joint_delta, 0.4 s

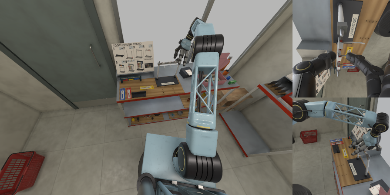R joints -1 54 -12 48 29 91 152, 902 41 288, -16 35 -92, -95 -32 5, 22, tips 0 -24 176, 30 117 163, 0 22 178, -30 122 160. Torso joints 542. Base. Camera 12 213 843, 57 8 -82, 14 -99 0

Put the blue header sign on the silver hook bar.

R501500500494500507503499t500500500i500507494m500500500r500503497 B500500500
